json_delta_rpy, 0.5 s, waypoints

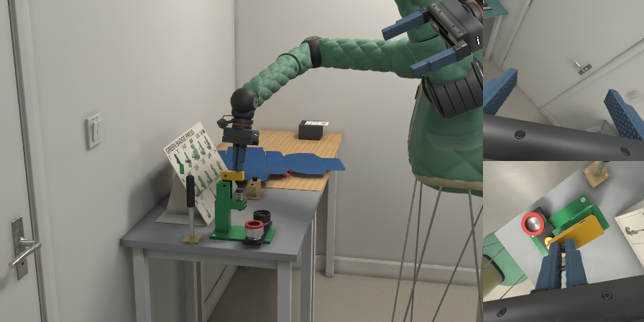R 699 -41 232, 6 24 -97, 93 -37 -4, 7. L 219 763 703, 88 24 -40, 41 -82 41, 110. Base. Camera 235 1937 842, 21 -94 -28, -98 -22 -1

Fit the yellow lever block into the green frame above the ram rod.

{"right": {"position": {"x": 0.4, "y": -2.0, "z": -8.0}, "rotation": {"roll": -3.0, "pitch": -0.2, "yaw": 1.1}, "grip": 0.00}, "left": {"position": {"x": 0.9, "y": -0.8, "z": -0.5}, "rotation": {"roll": 0.1, "pitch": 0.0, "yaw": 0.0}}, "base": {"forward": 0.0, "left": 0.1, "turn_left": 0.0}}
